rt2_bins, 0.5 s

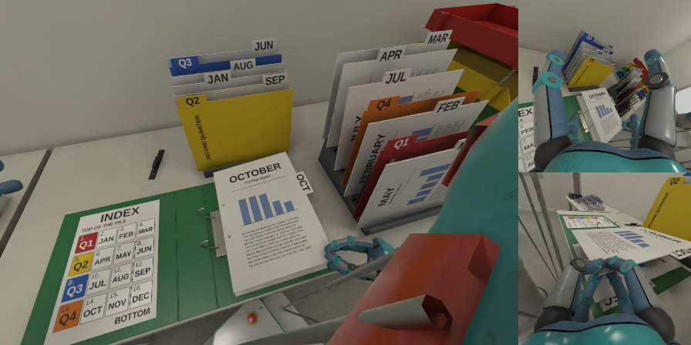R 133 -233 802, 78 61 -12, 43 -67 -60, 2, tips 0 -7 121, 7 0 123, 0 8 122, -7 0 122. L 450 90 1075, 31 -93 -18, 6 -17 98, 126, tips 0 73 123, 73 0 123, 0 -73 123, -73 0 123. Base. Head -40 52. Camera 133 -48 1215, 47 -40 -79, -64 -77 0

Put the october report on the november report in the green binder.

0 128 129 104 128 128 128 255 128 128 128 128 128 128 128 128 129 128 128 128 128 128 128 128 128 128 0 128 128 128 128 128 128 128 128 128 128 128 128 128 128 128 128 128
